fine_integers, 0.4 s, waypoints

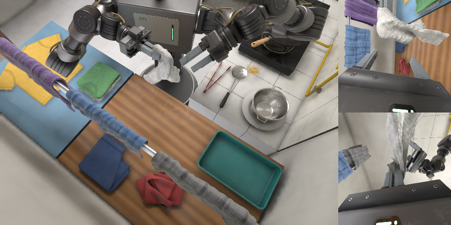R 436 94 1212, 39 92 0, -91 39 -17, 4. L 445 201 1200, 48 -70 -53, -40 36 -84, 90. Base. Camera 841 224 1751, -37 -9 -93, -22 98 -1
43556,9440,121176,-10065,12732,7740,375,44483,20070,120039,-9166,23987,-13923,8959,0,0,0

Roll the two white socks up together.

43790,9333,121472,-9624,12987,8249,0,44663,20994,118960,-11303,24963,-15694,8960,-25,0,-1
